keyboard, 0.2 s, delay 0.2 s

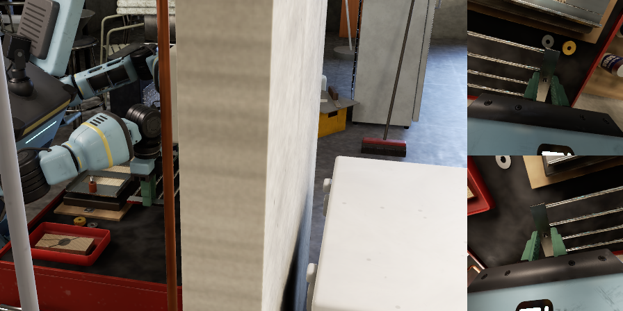R -203 723 1367, 1 100 1, 22 -1 98, 24. L -140 723 1656, 0 100 -1, 21 1 98, 24. Base. Camera 798, 1 40 91, 100 -1 0

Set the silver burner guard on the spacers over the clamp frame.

R> a37 r18 w18 x13 L> a37 r17 w18 x13
